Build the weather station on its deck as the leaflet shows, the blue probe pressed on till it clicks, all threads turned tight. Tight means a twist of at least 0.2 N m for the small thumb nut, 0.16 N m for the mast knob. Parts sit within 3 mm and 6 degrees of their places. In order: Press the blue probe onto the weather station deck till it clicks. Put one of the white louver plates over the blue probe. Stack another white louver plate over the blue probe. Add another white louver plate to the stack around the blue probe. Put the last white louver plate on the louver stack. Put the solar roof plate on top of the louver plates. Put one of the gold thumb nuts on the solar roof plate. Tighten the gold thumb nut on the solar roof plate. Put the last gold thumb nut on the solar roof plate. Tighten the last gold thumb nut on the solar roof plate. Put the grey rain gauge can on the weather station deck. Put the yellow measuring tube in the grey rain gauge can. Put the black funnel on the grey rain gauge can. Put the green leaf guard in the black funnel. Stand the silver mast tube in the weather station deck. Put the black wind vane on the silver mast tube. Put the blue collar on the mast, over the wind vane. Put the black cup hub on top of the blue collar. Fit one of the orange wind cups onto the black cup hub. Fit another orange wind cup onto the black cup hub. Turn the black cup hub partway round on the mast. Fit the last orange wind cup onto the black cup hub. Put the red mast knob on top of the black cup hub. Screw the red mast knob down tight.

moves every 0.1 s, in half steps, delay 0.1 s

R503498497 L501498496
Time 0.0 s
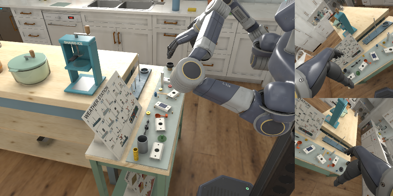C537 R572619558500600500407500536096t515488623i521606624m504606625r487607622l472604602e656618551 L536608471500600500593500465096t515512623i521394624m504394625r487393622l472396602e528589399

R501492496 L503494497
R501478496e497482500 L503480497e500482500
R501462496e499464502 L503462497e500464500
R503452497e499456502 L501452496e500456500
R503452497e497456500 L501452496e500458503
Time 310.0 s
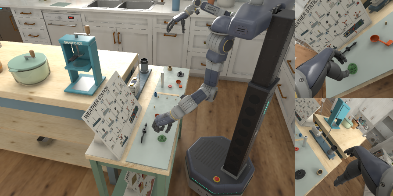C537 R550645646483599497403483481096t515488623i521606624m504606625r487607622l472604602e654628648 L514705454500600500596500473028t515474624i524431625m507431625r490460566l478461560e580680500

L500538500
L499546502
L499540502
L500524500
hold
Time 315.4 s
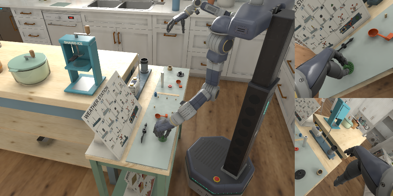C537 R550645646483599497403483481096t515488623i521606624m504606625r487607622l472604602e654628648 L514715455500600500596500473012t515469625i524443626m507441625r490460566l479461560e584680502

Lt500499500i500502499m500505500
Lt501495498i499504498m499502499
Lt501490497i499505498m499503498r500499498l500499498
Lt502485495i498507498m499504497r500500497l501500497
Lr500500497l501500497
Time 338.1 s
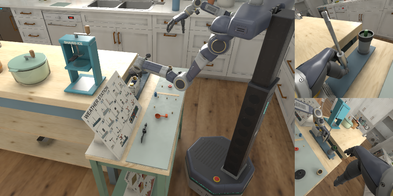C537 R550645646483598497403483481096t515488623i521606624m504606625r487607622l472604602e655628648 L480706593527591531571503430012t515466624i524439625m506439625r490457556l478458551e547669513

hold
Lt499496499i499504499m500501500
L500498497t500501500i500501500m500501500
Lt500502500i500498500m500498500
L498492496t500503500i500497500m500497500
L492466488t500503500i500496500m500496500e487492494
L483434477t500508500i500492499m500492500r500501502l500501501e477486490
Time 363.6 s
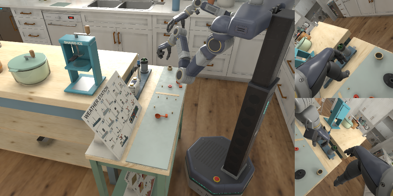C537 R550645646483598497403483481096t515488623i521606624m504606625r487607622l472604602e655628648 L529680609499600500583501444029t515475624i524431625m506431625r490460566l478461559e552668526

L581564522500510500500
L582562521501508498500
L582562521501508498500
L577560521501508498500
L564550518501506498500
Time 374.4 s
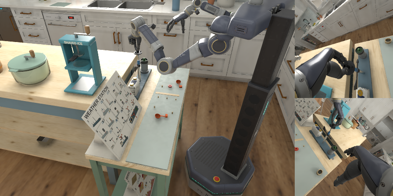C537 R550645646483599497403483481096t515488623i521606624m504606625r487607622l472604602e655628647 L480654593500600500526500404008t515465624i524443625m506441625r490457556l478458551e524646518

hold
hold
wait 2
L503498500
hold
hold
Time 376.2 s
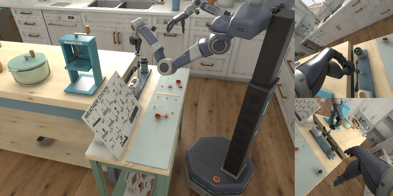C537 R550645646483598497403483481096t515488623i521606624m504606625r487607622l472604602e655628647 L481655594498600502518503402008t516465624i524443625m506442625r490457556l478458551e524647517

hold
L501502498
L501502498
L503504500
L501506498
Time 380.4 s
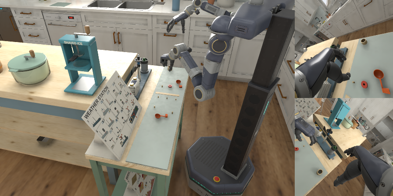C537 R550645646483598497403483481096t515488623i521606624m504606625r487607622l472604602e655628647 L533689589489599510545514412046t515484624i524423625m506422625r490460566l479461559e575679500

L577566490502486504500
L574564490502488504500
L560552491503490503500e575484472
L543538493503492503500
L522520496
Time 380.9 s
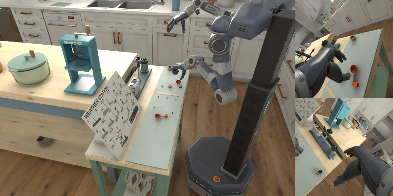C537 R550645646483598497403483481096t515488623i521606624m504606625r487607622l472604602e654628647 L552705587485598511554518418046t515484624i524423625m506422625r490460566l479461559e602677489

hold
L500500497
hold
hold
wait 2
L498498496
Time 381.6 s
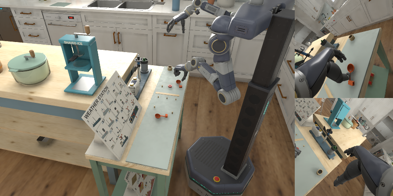C537 R550645646483598497403483481096t515488623i521606624m504606625r487607622l472604602e654628647 L553707587484598512555518418046t515484624i524423625m506422625r490460566l479461559e605676488

hold
hold
hold
L500520500
L497540503
L493544505503500500500
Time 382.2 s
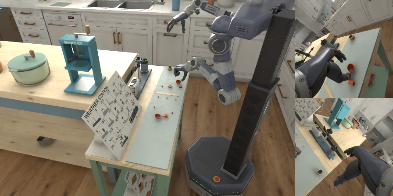C537 R550645646483598497403483481096t515488623i521606624m504606625r487607622l472604602e654628648 L553709587484598511555518418046t515484624i524423625m506422625r490460566l479461559e605676488

L493536505
L497522500
hold
hold
hold
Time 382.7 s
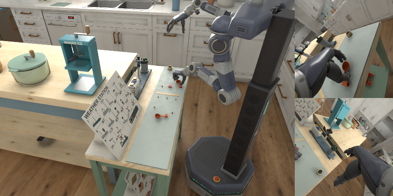C537 R550645647483598497403483481096t515488623i521606624m504606625r487607622l472604602e654628648 L552717588485598512555519418046t515484624i524423625m506422625r490460566l479461559e606676488

Lt500496500i500504500m500504500
Lt500488500i500512500m500511500
Lm500511500
Lt500497500i500501500m500501500
Lt501492498i499503499m500501499r500500498l500500498
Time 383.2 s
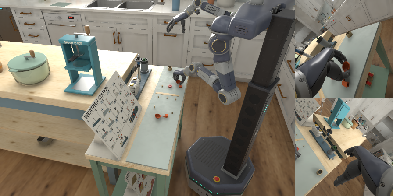C537 R550645646483598497403483481096t515488623i521606624m504606625r487607622l472604602e654628648 L552716588484598513555519418031t515477625i524431626m506431625r490460566l479461559e606676488

Lt501484496i499506498m500505498r500500497l500500497
Lt502482495i499509497m500508497l501500497
Lt502482495i499511497m500510497r500500497l501499497
Lr500500497
Ll500500498
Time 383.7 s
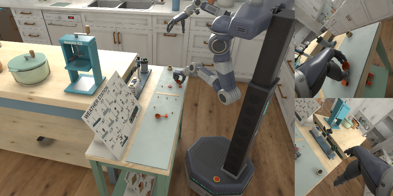C537 R550645646483598497403483481096t515488623i521606624m504606625r487607622l472604602e654628648 L552716588484598512555519418028t515474624i524431625m506431625r490460562l479460556e606676488

Li498510498r500500497l500500498
L498494499
L496468502499500502500r500499497l500499498
L488440505498500506500
L464432517496496517500
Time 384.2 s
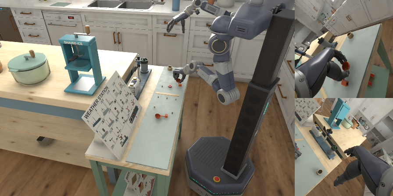C537 R550645646483598497403483481096t515488623i521606624m504606625r487607622l472604602e654628648 L551712588483598512554519418028t515474624i524431625m506431625r490459558l479460553e604676489

L441438528494492529500r500499499l500499499
L429442534491492535500
L427444535491492535500
L427444535493492536500r499499499
L429444534493492536500
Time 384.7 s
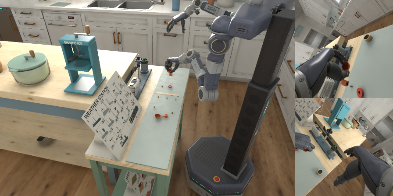C537 R550645647483598497403483481096t515488623i521606624m504606625r487607622l472604602e654628647 L533695597456590503553529420028t515474624i524431625m506431625r490458557l478459551e580680498

L429444534491492535500
L429446534491490535500
L427446535493490536500
L427446535493492536500
L427446532491492535500e444464549
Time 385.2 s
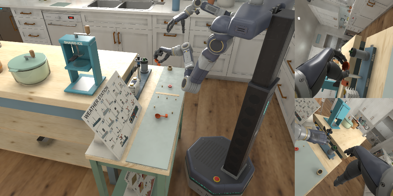C537 R550645647483598497403483481096t515488623i521606624m504606625r487607622l472604602e655628648 L512679606429570492548540422028t515474624i524431625m506431625r490458556l478459551e558674512

L427446532490492536500
L426446534490492536500
L427450532491492535500
L431456525493492536500
L437464517493492536500
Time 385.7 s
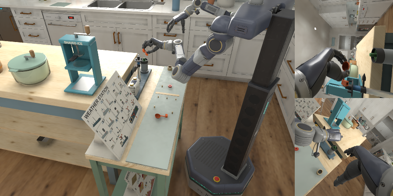C537 R550645647483598497403483481096t515488623i521606624m504606625r487607622l472604602e655628647 L491664616411541479540547422028t515474624i524431625m506431625r490458556l478459551e545664526

L454480505491494535500
L471494494491494535500
L479504485491492535500
L480506483493492536500
L479508482491492535500
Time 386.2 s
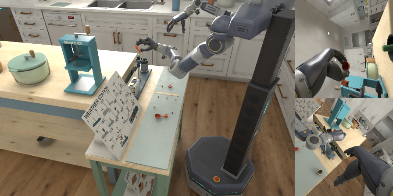C537 R550645646483598497403483481096t515488623i521606624m504606625r487607622l472604602e655628647 L480660615405508470530553420028t515474624i524431625m506431625r490458556l478459551e542659531

L480510483491492532500
L486516485495494524500
L491520489498496514500
L497514492
hold
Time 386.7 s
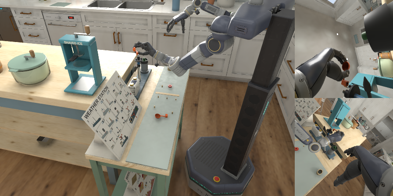C537 R550645647483598497403483481096t515488623i521606624m504606625r487607622l472604602e655628647 L476663612407485465522554419028t515474624i524431625m506431625r490458556l478459551e542657535

hold
hold
L504502495499506504500
L510504495498510509500
L511506494499510507500
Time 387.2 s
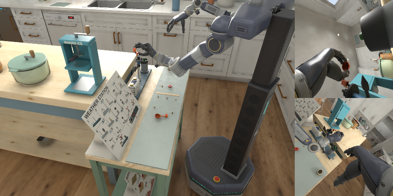C537 R550645647483598497403483481096t515488623i521606624m504606625r487607622l472604602e655628647 L477664612407483468518554418028t515474624i524431625m506431625r490458556l478459551e542657534

L508504497499508504500
hold
L503498497
hold
hold
L498498496501496498500
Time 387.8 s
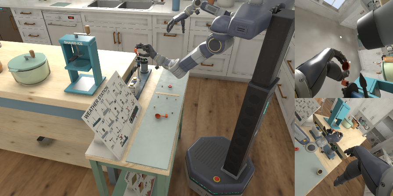C537 R550645646483598497403483481096t515488623i521606624m504606625r487607622l472604602e655628648 L478665612406480472513554417028t515474624i524431625m506431625r490458556l478459551e542658531

L497500497505492497500
L498504499
L500504497501498498500
L501502496
L501500496
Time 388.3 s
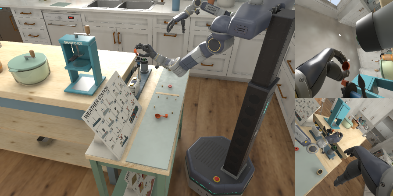C537 R550645647483598497403483481096t515488623i521606624m504606625r487607622l472604602e655628648 L477666612407482468517556419028t515474624i524431625m506431625r490458556l478459551e543658534

hold
hold
L500502497500498500500
L498506496
L497508497502498501500
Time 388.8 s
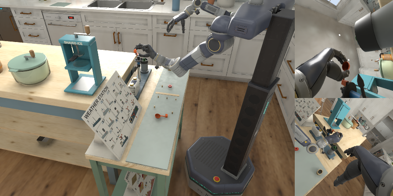C537 R550645646483598497403483481096t515488623i521606624m504606625r487607622l472604602e655628647 L477666612407483468518555419028t515474624i524431625m506431625r490458556l478459551e543658535

L497510497500496500500
L497508497500496500500
L498506496500496500500
hold
hold
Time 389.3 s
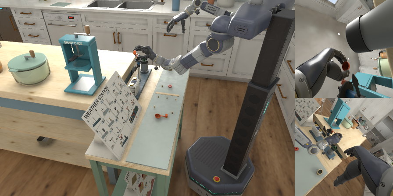C537 R550645647483598497403483481096t515488623i521606624m504606625r487607622l472604602e655628647 L476669612408482465520556419028t515474624i524431625m506431625r490458556l478459551e546656539

hold
hold
Lt501491498i500505499m500504499
Lt501500500i500501500m500501500
Lt500502500i500498500m500499500
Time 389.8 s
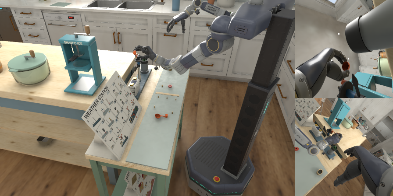C537 R550645646483598497403483481096t515488623i521606624m504606625r487607622l472604602e655628647 L476669612408482465520556419028t515474624i524431625m506431625r490458556l478459551e546656539

Lt500502500i499497500m500497500
Lt500503500i500496500m500496500
Lt500505500i500495500m500495500r500501502l500501502
Lt500505500r500501504l500501504
Ll500501503
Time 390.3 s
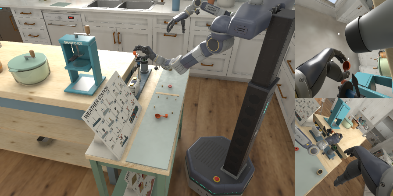C537 R550645646483598497403483481096t515488623i521606624m504606625r487607622l472604602e655628647 L476669612408482465520556419038t515479624i524426625m507426625r490458557l478459552e546656539

Lr500501506l501501505
Lt500501500
Lr500501505l501501504
Lr500500502
hold
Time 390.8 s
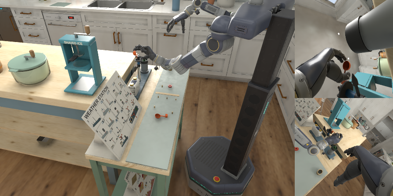C537 R550645646483598497403483481096t515488623i521606624m504606625r487607622l472604602e655628647 L476669612408482465520556419043t515482624i524424625m507424625r490460565l479461558e546656539

Lr500500501
hold
L514496502t500502500i500498500m500498500
L539490513
L545466515
L526426507
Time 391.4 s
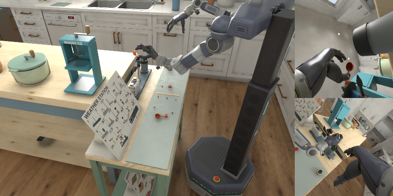C537 R550645646483598497403483481096t515488623i521606624m504606625r487607622l472604602e655628647 L482668614408482465520556419046t515484624i524422625m507422625r490460566l479461559e547657540

L508406491498500499500
L503412479497502495500e464502450
L506444463493506486500e473514437
L512484450489512480500
L515512439485516474500
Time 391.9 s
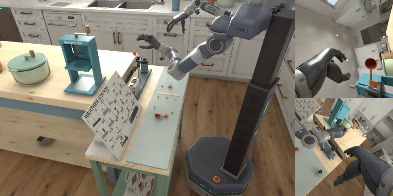C537 R550645646483598497403483481096t515488623i521606624m504606625r487607622l472604602e655628647 L484650609406489468522550417047t515484624i524422625m507422625r490460566l479461559e539659527

L517522435485516471500
L518526433487516473500
L516528432487514473500
L515528434485514471500e551530425
L514528435485516471500e554524431
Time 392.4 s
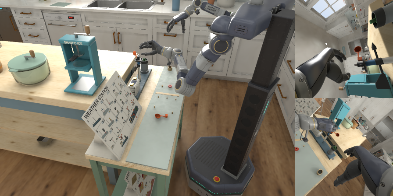C537 R550645646483598497403483481096t515488623i521606624m504606625r487607622l472604602e655628647 L488658592402511483520532407047t515484624i524422625m507422625r490460566l479461559e548670502

L513528432486514470500e559518438
L512526431486514470500e550510442
L511524433485514471500
L511528433484514470500
L511530433484514470500
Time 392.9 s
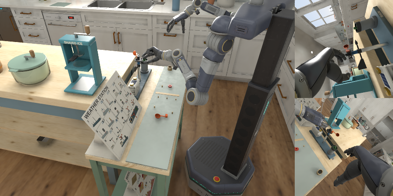C537 R550645646483598497403483481096t515488623i521606624m504606625r487607622l472604602e655628647 L492666576407536494512514402047t515484624i524422625m507422625r490460566l479461559e561675484

L509532431484514470500
L509532431484514470500
L510532430482514469500
L511532433482514469500
L511530435484516470500
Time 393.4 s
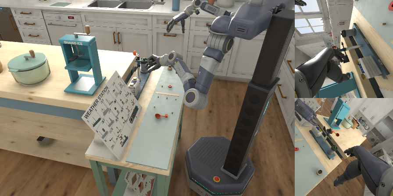C537 R550645646483598497403483481096t515488623i521606624m504606625r487607622l472604602e655628647 L496676558420560500499497400047t515484624i524422625m507422625r490460566l479461559e554662462

L511530435485516468500
L512530434485514468500
L512532437485514468500
L512532437485514468500
L511530438484516470500
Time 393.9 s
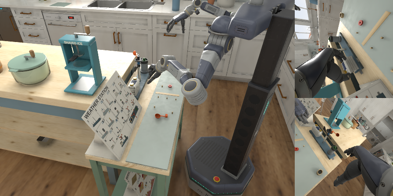C537 R550645646483598497403483481096t515488623i521606624m504606625r487607622l472604602e654628647 L499685541440580500481486403047t515484624i524422625m507422625r490460566l479461559e547637444

L513530440484516470500
L513530440485514468500
L514530438485514468500
L513532440485516468500
L513532440484516470500
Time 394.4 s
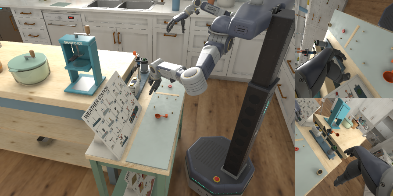C537 R550645646483599497403483481096t515488623i521606624m504606625r487607622l472604602e654628647 L503694524464593493463479410047t515484624i524422625m507422625r490460566l479461559e544620439

L513532440485516471500
L513532440486516470500
L514532441485516468500
L513532442484514470500
L510528448485512474500
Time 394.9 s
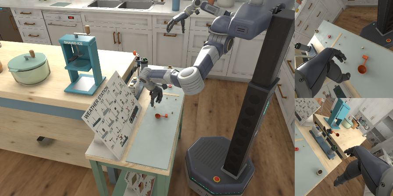C537 R550645646483599497403483481096t515488623i521606624m504606625r487607622l472604602e654628647 L507703507490598483444481420047t515484624i524422625m507422625r490460566l479461559e541621441

L510522458487510481500
L507514474492508488500
hold
L503500497
L503498500
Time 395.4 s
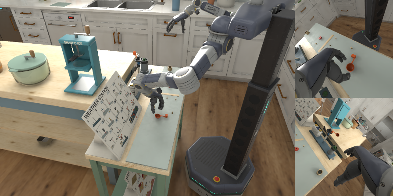C537 R550645646483599497403483481096t515488623i521606624m504606625r487607622l472604602e655628647 L509708499502597477436483425047t515484624i524422625m507422625r490460566l479461559e537623444

hold
hold
hold
L503498503
hold
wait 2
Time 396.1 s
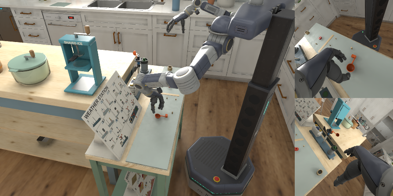C537 R550645646483599497403483481096t515488623i521606624m504606625r487607622l472604602e654628647 L509708499501597477436483425047t515484624i524422625m507422625r490460566l479461559e537623444

L504518493504502501500e503508500
L506536487509504502500e510518498
L508540488
L505534491
L502520494
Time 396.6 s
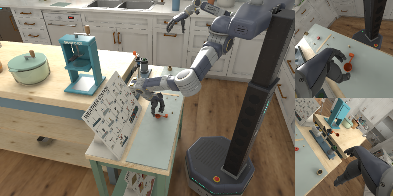C537 R550645646483599497403483481096t515488623i521606624m504606625r487607622l472604602e655628648 L509714497500598480435485426047t515484624i524422625m507422625r490460566l479461559e539626444

hold
hold
hold
L503498500
Lt500496500i500504500m500504500
Lt500488500i500512500m500512500
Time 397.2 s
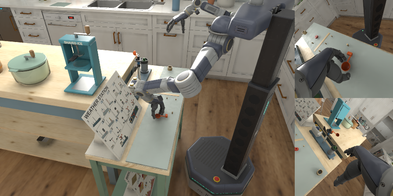C537 R550645646483599497403483481096t515488623i521606624m504606625r487607622l472604602e654628647 L509717497500598480435485426047t515484624i524422625m507422625r490460566l479461559e539627444

Li500512500m500512500
Lt501496500i499502500m500502500r500500499
Lt501490498i499503499m500501499r500500497l500499498
Lt502482495i498507497m499505497l501500497
Li499509497m499507497r500500497l501500497
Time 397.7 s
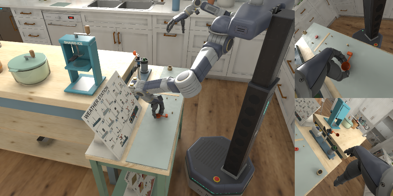C537 R550645646483599497403483481096t515488623i521606624m504606625r487607622l472604602e654628647 L509716497500598480435485426029t515474624i524429626m507430625r490460564l479461558e539627444

Lt502483495i499512497m500509497r500500497l501499498
Lr500500497l501500498
Lm500508498r500500497l500500498
Lr500500497l500500498
L502494501
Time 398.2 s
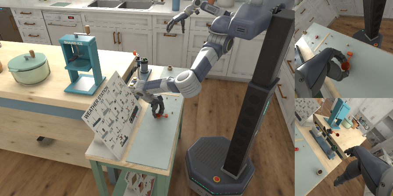C537 R550645646483599497403483481096t515488623i521606624m504606625r487607622l472604602e654628647 L509717497500598480435485426027t515473624i524431625m506432624r490460560l479460554e539627444

L502468504502502501500r500499497l500499498
L502444510500506506500
L501448520501514514500e497466492
L502464531500522521500r500499499l500499499e491470498
L503474537501526527500e487472502
